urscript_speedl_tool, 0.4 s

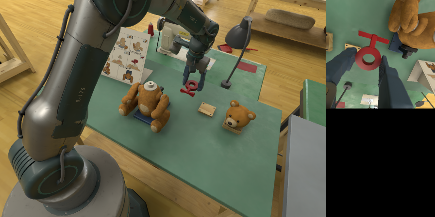R 139 499 601, -7 100 6, -87 -9 48, 59. Base. Camera 1551, 5 75 66, 100 -6 0

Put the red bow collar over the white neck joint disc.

speedl(in_tool([0.141, 0.208, -0.088, 0.00, 0.00, 0.00]), a=5)
rq_move(116)
set_base([0.000, 0.000, 0.000])
